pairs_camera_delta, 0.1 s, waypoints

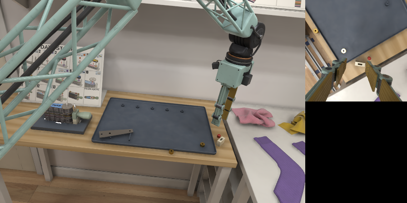R 277 62 913, -10 85 51, 67 -32 67, 56. Base. Camera 644, 8 -85 -52

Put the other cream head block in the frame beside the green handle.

position x=+24 y=+37 z=+18 rotation rx=+0.1 ry=+0.8 rz=-1.0 | base forward=+0 left=+0 turn_left=+0.0
